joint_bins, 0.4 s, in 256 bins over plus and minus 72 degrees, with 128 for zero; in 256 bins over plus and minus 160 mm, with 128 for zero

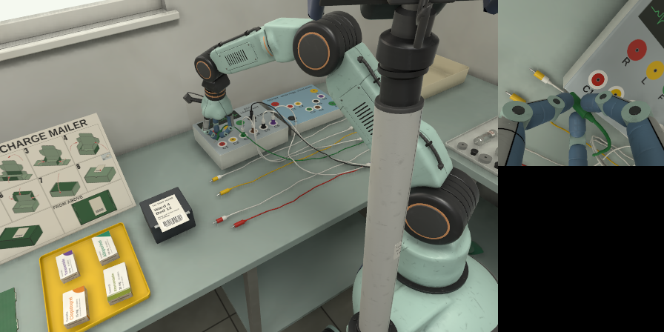R joints -18 34 75 -8 55 100, 591 175 149, 17 -2 -99, 21 -98 6, 11, tips 0 -17 147, 11 2 144, -12 2 144. Torso joints 269. Base. Camera -253 528 785, 67 -36 -65, -52 -85 -6

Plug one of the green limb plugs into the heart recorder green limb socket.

125 146 100 86 145 129 0 128 128 128 128 128 128 128 128 128 128 128 128 128
